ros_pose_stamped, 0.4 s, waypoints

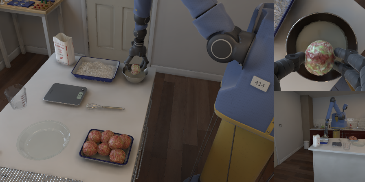R -71 -764 994, -5 -8 -100, -82 58 -1, 56, tips 0 -39 176, 15 39 178, -15 38 178. Base. Camera 1088 -60 1890, -67 -40 -62, -55 83 6
pose: {position: {x: -0.0713, y: -0.7644, z: 0.9941}, orientation: {x: 0.460, y: -0.887, z: 0.025, w: 0.040}}
gripper: {position: 0.0556}
thumb: {thumb_x: 0.0000, thumb_y: -0.0392, thumb_z: 0.1762}
index: {index_x: 0.0152, index_y: 0.0394, index_z: 0.1781}
middle: {middle_x: -0.0152, middle_y: 0.0384, middle_z: 0.1779}
base: {forward: 0.0000, left: 0.0000, turn_left: 0.000}

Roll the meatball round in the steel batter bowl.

pose: {position: {x: -0.0689, y: -0.7635, z: 0.9659}, orientation: {x: 0.456, y: -0.879, z: 0.067, w: 0.124}}
gripper: {position: 0.0407}
thumb: {thumb_x: 0.0000, thumb_y: -0.0351, thumb_z: 0.1754}
index: {index_x: 0.0152, index_y: 0.0366, index_z: 0.1775}
middle: {middle_x: -0.0152, middle_y: 0.0361, middle_z: 0.1773}
